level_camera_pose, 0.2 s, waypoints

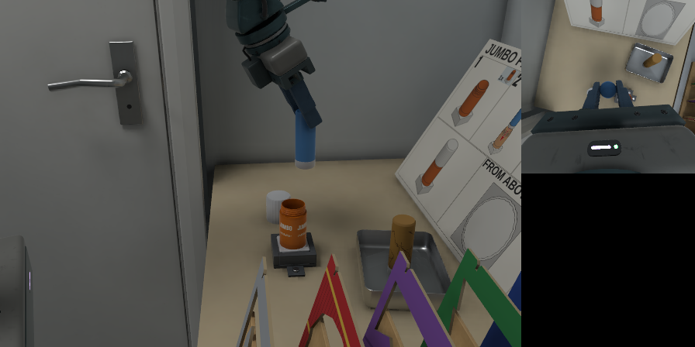R 62 219 694, 44 88 16, 34 0 -94, 29. Camera 1221, -1 41 91, 100 2 0
R516555424544588516534500406029

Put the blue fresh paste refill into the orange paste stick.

R512556413544589513529500404000
